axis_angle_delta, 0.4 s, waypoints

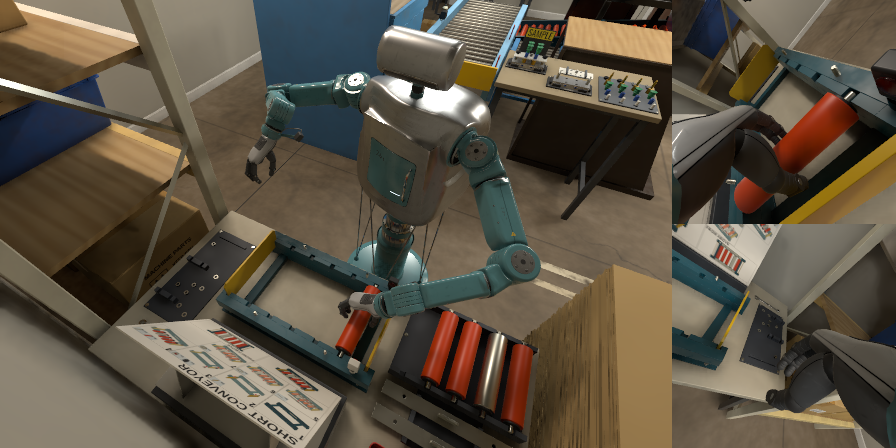R 479 -243 235, -1 0 -100, 100 -1 -1, 34, tips 15 23 124, 21 71 125, 4 72 125. L 514 274 67, 10 4 -99, -38 92 0, 62, tips 15 -8 124, 22 -85 125, 4 -85 126. Base. Camera 831 527 941, -43 -49 -76, -76 65 1

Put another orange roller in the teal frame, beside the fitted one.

right gripper: 3.4; thumb: 0.0 -0.1 0.0; middle: 0.0 0.0 0.0
left position: -0.4 0.5 7.1; gripper: 6.3; thumb: 0.0 0.1 0.0; index: 0.0 -0.2 0.0; middle: 0.0 -0.2 0.0
base: 0.0 0.0 0.0
